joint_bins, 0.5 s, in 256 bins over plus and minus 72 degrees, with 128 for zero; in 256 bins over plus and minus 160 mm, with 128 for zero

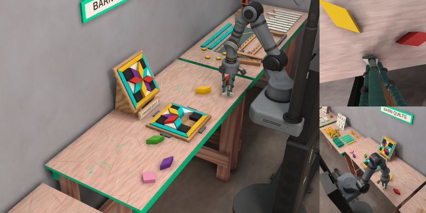R joints 57 -52 27 138 -4 17 -43, 402 -149 29, 0 0 -100, 56 -83 0, 31. Torso joints 764. Base. Camera -423 1917 1377, 44 -70 -55, -85 -53 0

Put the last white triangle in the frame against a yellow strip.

125 129 112 127 123 148 123 49 128 128 128 128
